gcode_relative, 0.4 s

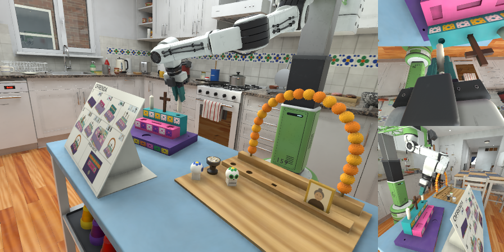R 650 -312 208, -37 -6 -93, 19 -98 -1, 19. Base. Camera 1300 370 375, -69 -65 -30, -70 71 6

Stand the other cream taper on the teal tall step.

G91 G1 X1.0 Y-3.9 Z-10.7 A0.0 B0.0 C0.0 S0.0
